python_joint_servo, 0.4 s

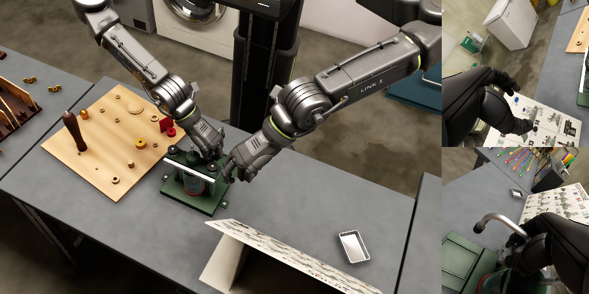R joints 79 20 -107 93 88 -33 -12, 445 69 163, -3 2 -100, 12 99 1, 11, tips 11 26 103, 20 47 104, 3 53 105, -9 36 47, -18 35 43. L joints 113 53 -123 101 100 -37 3, 557 204 321, 0 0 -100, -76 64 0, 50, tips 12 -8 104, 20 -70 106, 5 -71 105, -8 -34 56, -18 -33 50. Torso joints 806. Base. Camera 965 340 985, -53 -25 -81, -45 89 2
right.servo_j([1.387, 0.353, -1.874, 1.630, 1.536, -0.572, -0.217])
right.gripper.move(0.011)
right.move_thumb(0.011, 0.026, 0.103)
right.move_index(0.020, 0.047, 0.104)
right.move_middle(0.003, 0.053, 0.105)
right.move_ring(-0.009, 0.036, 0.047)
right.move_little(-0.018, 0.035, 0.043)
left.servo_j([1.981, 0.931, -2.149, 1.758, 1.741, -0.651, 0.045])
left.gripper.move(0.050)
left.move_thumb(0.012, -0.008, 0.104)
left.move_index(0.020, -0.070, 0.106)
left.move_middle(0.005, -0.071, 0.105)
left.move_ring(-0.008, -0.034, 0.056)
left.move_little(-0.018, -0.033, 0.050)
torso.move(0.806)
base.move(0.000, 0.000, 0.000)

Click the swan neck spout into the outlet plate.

right.servo_j([1.393, 0.352, -1.871, 1.633, 1.532, -0.578, -0.208])
right.gripper.move(0.000)
right.move_thumb(0.012, 0.033, 0.101)
right.move_index(0.019, 0.044, 0.104)
right.move_middle(0.004, 0.049, 0.104)
left.servo_j([1.983, 0.934, -2.150, 1.763, 1.739, -0.651, 0.047])
left.move_thumb(0.013, -0.008, 0.104)
left.move_little(-0.017, -0.032, 0.049)
base.move(0.000, 0.000, -0.001)
